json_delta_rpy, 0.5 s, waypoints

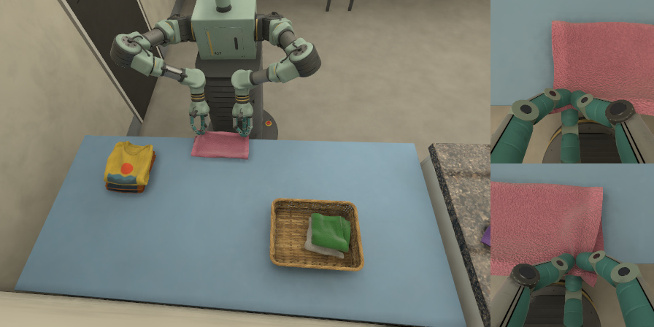R 448 -103 855, 49 0 -87, -44 -87 -24, 4, tips 0 -6 148, 9 8 148, -10 8 148. L 455 96 856, 49 0 -87, 44 -87 25, 0, tips 0 5 147, 7 -4 148, -7 -7 148. Base. Camera 1166 228 1835, -49 -10 -87, -8 99 -7

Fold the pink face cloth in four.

{"right": {"position": {"x": 23.3, "y": 0.2, "z": 37.2}, "rotation": {"roll": 0.0, "pitch": 3.6, "yaw": 0.0}, "grip": 0.34, "thumb": {"thumb_x": 0.0, "thumb_y": 34.8, "thumb_z": -26.5}, "index": {"index_x": -39.1, "index_y": -25.6, "index_z": -39.6}, "middle": {"middle_x": 38.2, "middle_y": -23.4, "middle_z": -38.6}}, "left": {"position": {"x": 21.8, "y": 0.2, "z": 36.9}, "rotation": {"roll": -0.1, "pitch": 3.4, "yaw": 0.0}, "grip": 0.35, "thumb": {"thumb_x": 0.0, "thumb_y": -32.7, "thumb_z": -25.5}, "index": {"index_x": -37.8, "index_y": 22.8, "index_z": -40.6}, "middle": {"middle_x": 37.5, "middle_y": 24.2, "middle_z": -39.3}}, "base": {"forward": 0.2, "left": 0.0, "turn_left": 0.0}}
